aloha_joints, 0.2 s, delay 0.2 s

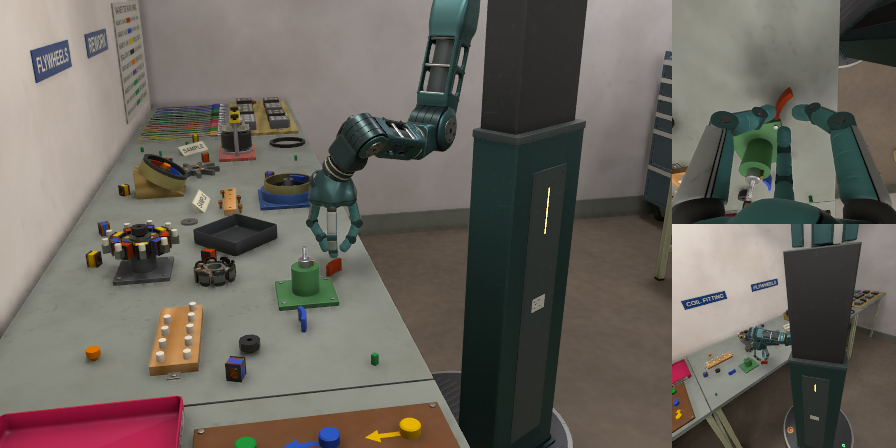R joints -105 13 92 -41 -100 -101, 51 381 839, 0 0 -100, -96 -29 0, 24, tips 0 -20 153, 17 10 152, -18 10 153. Torso joints 727. Base. Camera -879 1125 1321, 73 -59 -34, -63 -77 -2
[-1.832, 0.228, 1.604, -0.710, -1.748, -1.768, 0.16, 0.000, -0.020, 0.153, 0.017, 0.010, 0.152, -0.018, 0.010, 0.153, 0.727, 0.000, 0.000, 0.000]

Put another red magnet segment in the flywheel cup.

[-1.834, 0.219, 1.516, -0.700, -1.670, -1.708, 0.16, 0.000, -0.020, 0.153, 0.017, 0.011, 0.152, -0.018, 0.010, 0.152, 0.727, 0.000, 0.000, 0.000]
